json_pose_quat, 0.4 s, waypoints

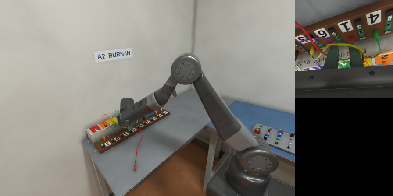R 676 227 905, 48 -13 -87, 26 97 0, 18. Base. Camera 2 564 1406, 72 -57 -39, -64 -77 -7
{"arm": {"position": [0.676, 0.227, 0.905], "rotation": [0.257, 0.127, 0.957, -0.035], "gripper": 0.018}, "base": [0.000, 0.000, 0.000]}

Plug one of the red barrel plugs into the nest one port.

{"arm": {"position": [0.683, 0.226, 0.963], "rotation": [0.345, 0.126, 0.929, -0.048]}, "base": [0.000, 0.000, -0.002]}
